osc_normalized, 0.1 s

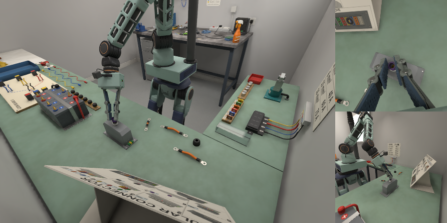R 533 109 986, 47 32 -82, 56 -83 -1, 16. Base. Camera 779 624 1406, -60 -50 -62, -61 79 -4

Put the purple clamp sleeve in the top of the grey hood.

[0.000, 0.001, -0.014, 0.000, 0.000, 0.000, 0.87, 0.000, 0.000, 0.000]
